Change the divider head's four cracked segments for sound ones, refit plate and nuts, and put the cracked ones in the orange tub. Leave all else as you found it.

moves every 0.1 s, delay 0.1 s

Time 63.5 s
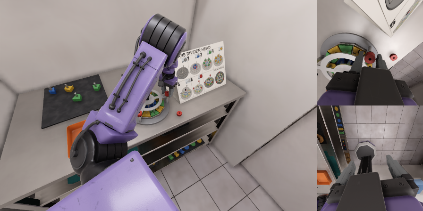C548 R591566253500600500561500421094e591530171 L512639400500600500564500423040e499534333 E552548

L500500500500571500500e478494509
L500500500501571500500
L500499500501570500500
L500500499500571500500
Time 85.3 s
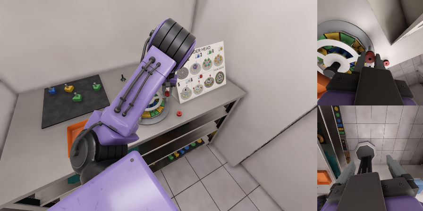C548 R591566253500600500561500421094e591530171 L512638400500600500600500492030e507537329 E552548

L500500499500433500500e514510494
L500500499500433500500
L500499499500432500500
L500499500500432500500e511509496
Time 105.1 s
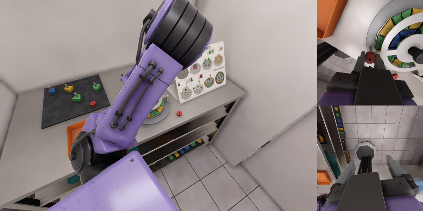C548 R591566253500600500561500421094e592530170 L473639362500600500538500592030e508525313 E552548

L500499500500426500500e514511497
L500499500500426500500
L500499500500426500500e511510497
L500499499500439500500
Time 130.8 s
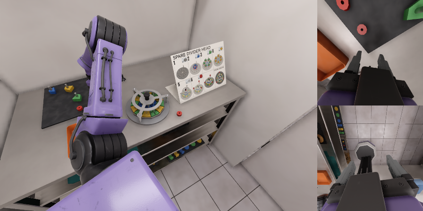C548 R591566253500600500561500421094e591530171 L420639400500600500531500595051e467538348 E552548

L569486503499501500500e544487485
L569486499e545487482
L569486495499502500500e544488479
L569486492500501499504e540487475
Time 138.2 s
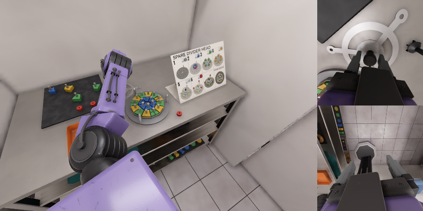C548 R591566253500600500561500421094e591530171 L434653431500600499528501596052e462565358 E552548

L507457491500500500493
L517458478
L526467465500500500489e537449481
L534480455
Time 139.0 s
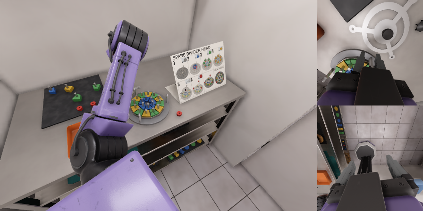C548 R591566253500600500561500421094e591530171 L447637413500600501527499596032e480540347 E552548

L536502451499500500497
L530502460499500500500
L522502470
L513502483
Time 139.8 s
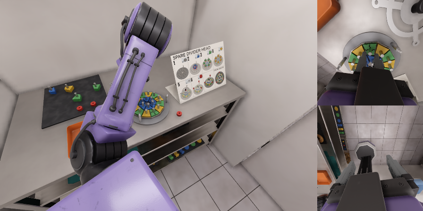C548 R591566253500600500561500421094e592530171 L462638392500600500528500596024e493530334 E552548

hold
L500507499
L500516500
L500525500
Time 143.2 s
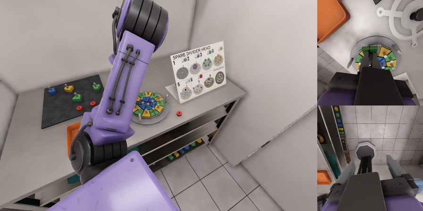C548 R591566253500600500561500421094e591530171 L453631385500600500529500596012e488524330 E552548

L448504458499503500500
L448504458499503501500
L447504458499503501500
L447504458500503501500
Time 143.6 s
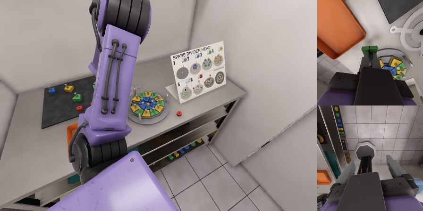C548 R591566253500600500561500421094e591530171 L435633371500600500533500594012e478520329 E552548

L447503458500503500500
L447504458500503500500e466497501
L447506458500504501500e472504508
L448509459e476512516
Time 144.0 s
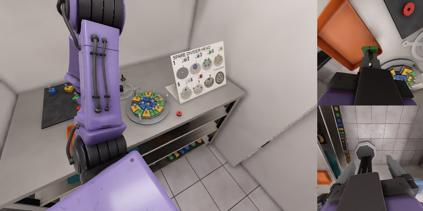C548 R591566253500600500561500421094e592530171 L417634357501600500536499593012e466518329 E552548

L452519463499503501500e474519523
L459529468499502501500e468525525
L471536479e471526524
L484535488500501501500e478525521
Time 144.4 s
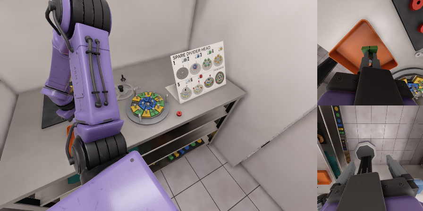C548 R591566253500600500561500421094e591530171 L402641345501600500539500592012e456525337 E552548

L494526496e487518515
L499516499e492511508
L500508500e495505503
L500505500e497503501
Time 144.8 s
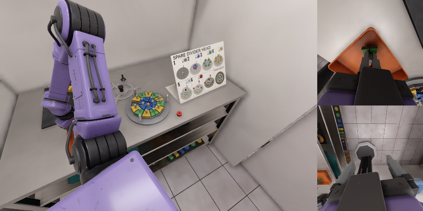C548 R591566253500600500561500421094e591530170 L399650343500600500540500592012e452530341 E552548

hold
L500501500500500500512
L500501500
hold
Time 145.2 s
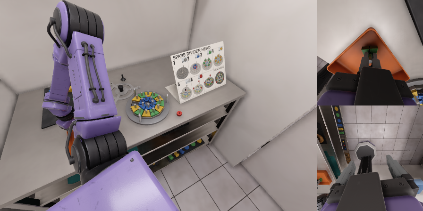C548 R591566253500600500561500421094e591530171 L399651343500600500540500592024e452530341 E552548

hold
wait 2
L500490500
L499479502
L494466512501504501500
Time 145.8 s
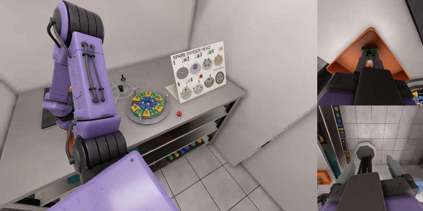C548 R591566253500600500561500421094e592530171 L399649343500600500540500592024e454529340 E552548

L488461524501508502500
L479469541502512503500
L472481554502516504500
L467494563503518505500e487518514
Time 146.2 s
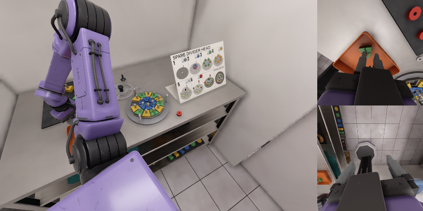C548 R591566253500600500561500421094e591530171 L394638353497600502548500588024e457528340 E552548

L466500566503519505500
L466502566504519505500
L467502566505520505500
L467501566505520505500
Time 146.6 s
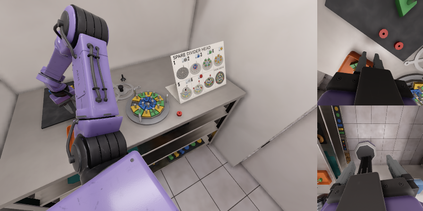C548 R591566253500600500561500421094e591530170 L384638374493600506566500575024e450536345 E552548

L467502567505520505500
L467502567506519504500
L468502564506518504500
L474502553505515503500
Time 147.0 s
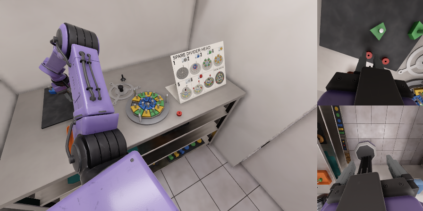C548 R591566253500600500561500421094e591530171 L373638396491599513582500558024e438547348 E552548

L481501539504512502500
L489500522
L495500510
L498500503502501501500
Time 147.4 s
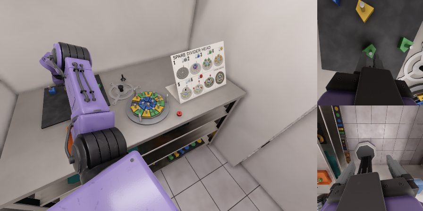C548 R591566253500600500561500421094e592530171 L367638409491598517588500547024e432556348 E552548

hold
hold
hold
L502508500
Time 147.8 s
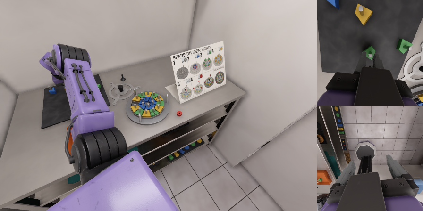C548 R591566253500600500561500421094e591530171 L366638409490598519589500546024e432555348 E552548

L503515500
L503524500
L501527500
L500522500
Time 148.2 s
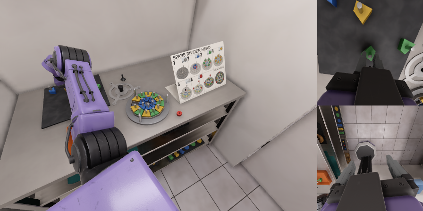C548 R591566253500600500561500421094e591530171 L367642409490598519589500546024e431557349 E552548

L500514500
hold
hold
hold
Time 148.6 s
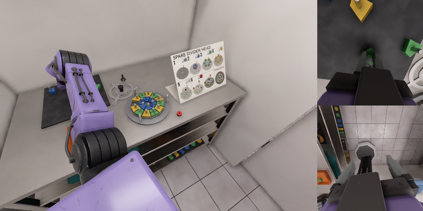C548 R591566253500600500561500421094e592530171 L367648410490598519589500547024e430560349 E552548

L500500500500500500476
hold
hold
hold
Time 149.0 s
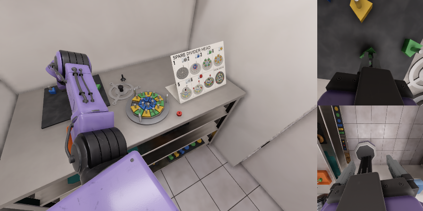C548 R591566253500600500561500421094e591530171 L367648410490598519589500547012e430560349 E552548

L500499500
L500496500
L500492500
L500486500
L500483499
L500485499
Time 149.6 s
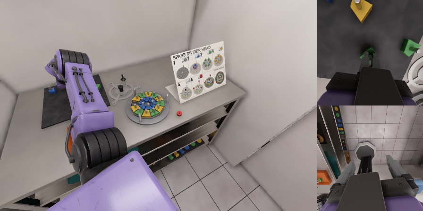C548 R591566253500600500561500421094e591530171 L367646410490598519589500547012e431558348 E552548

hold
hold
hold
L509499499500505500500
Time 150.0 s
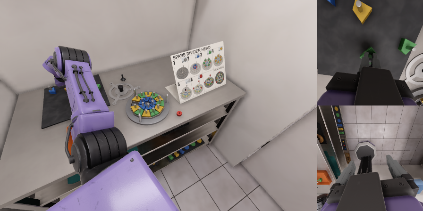C548 R591566253500600500561500421094e591530171 L367643409490598519589500546012e431557348 E552548

L521497497500510500500
L539493494500519500500e524470500
L554490492500526500500
L565489490500531500500
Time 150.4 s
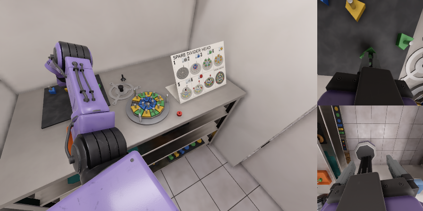C548 R591566253500600500561500421094e592530171 L375642408492598520594500534012e438549348 E552548

L570489489499533500500
L571489488499534500500
L571488488499535499500e529466485
L571489488499535499500e531470486
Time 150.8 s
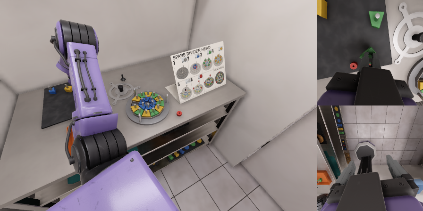C548 R591566253500600500561500421094e591530171 L398638405500598522600501497012e448535344 E552548

L571489488500535499500e530473485
L571489488500535499500
L571489488500535499500
L571488488499535500500
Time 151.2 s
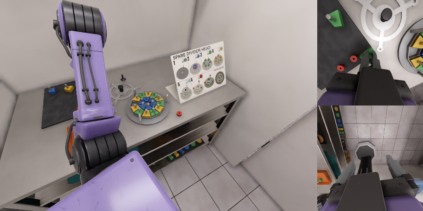C548 R591566253500600500561500421094e591530171 L421635401508598520591501458012e457526338 E552548

L571489487499534500500
L571489487500534500500
L570491488500534499500
L566499489500533499500
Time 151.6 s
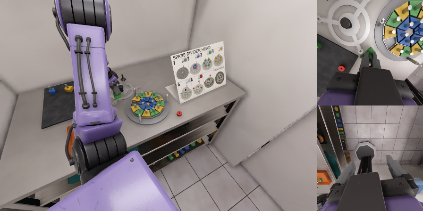C548 R591566253500600500561500421094e591530171 L445631396515598515568501426012e464520331 E552548

L558510490499529499500e512499499
L539522493500519499500e506506508
L520528496500510499500
L506523499
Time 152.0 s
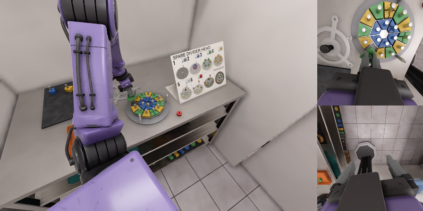C548 R591566253500600500561500421094e591530171 L462635393519598509542500409012e466521333 E552548

L500514500
hold
L500501499
hold
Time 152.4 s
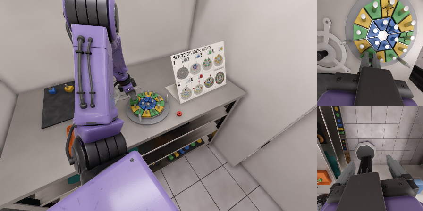C548 R591566253500600500561500421094e592530171 L463640393520598509541500409012e465523335 E552548

hold
L500500500
hold
L500501500
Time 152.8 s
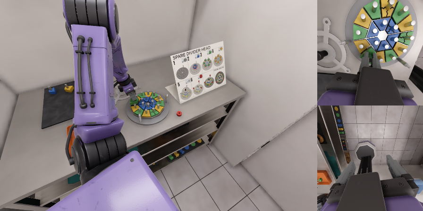C548 R591566253500600500561500421094e591530171 L463640393520598509541500409012e465523335 E552548

L500503499500500501500
L500505499
L500506499
L500507499
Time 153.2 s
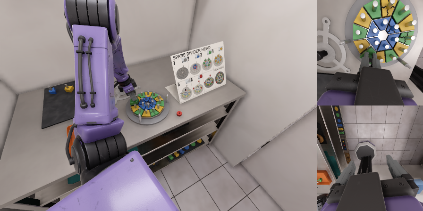C548 R591566253500600500561500421094e591530171 L463641393519598509541501409012e465523335 E552548

L500507500
L500506500
L500506500
L500506500
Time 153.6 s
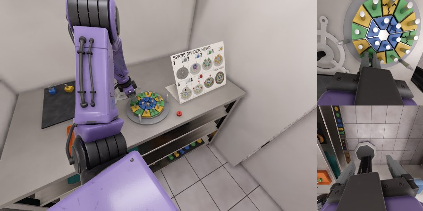C548 R591566253500600500561500421094e592530171 L463643393519598509541501409012e465524336 E552548

L500506500
L500506500
L500506500
L500506500
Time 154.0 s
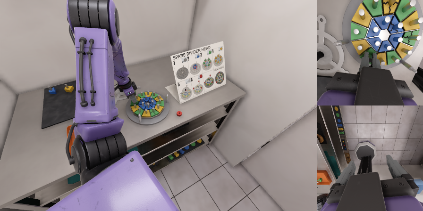C548 R591566253500600500561500421094e591530171 L463646393519598509541501409012e464526338 E552548

L500505500
L500504499
L500504500
L500504500
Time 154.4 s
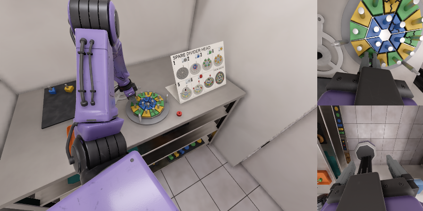C548 R591566253500600500561500421094e591530171 L463647393519598509541501409012e464526339 E552548

L500505500
L500500500
hold
hold
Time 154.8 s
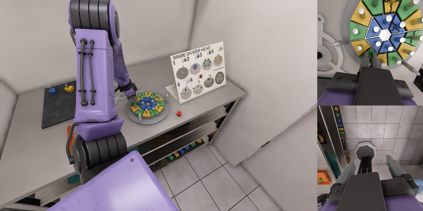C548 R591567253500600500561500421094e591530171 L463647393519598509541501409012e464526339 E552548

hold
hold
hold
L500500500500500500512
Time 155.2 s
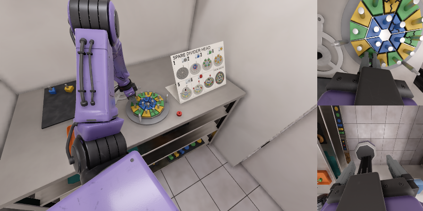C548 R591566253500600500561500421094e591530171 L463647393519598509541501409012e464526339 E552548

hold
hold
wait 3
L500493500
L501485499
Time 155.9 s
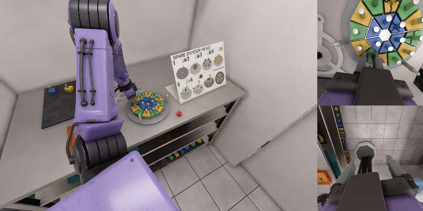C548 R591566253500600500561500421094e591530171 L463647393519598509541501409024e464526338 E552548

L505471497499500501500
L511463492499500502500
L524465485498500505500
L537475477496500507500
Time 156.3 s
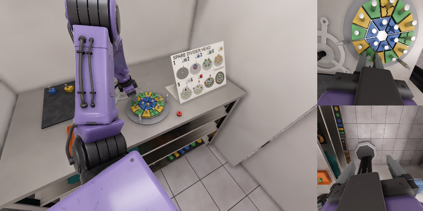C548 R591566253500600500561500421094e592530171 L465638391518598509541501409024e469520331 E552548

L547488471495500509500e555491473
L550496469495500510500e557498473
L549503470495500509500e554503475
L545508473495500508500
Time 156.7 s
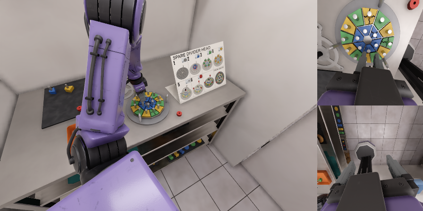C548 R591567253500600500561500421094e591530171 L480633382507600504541501409024e487518322 E552548

L534512479496500506500
L522514486
L510511493499500502500
hold
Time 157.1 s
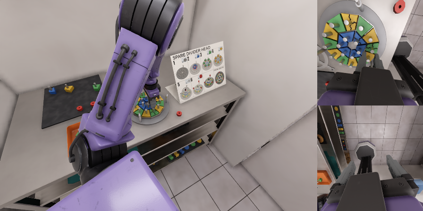C548 R591566253500600500561500421094e591530171 L491637375500600501541500409024e496520319 E552548

hold
hold
hold
L501508500
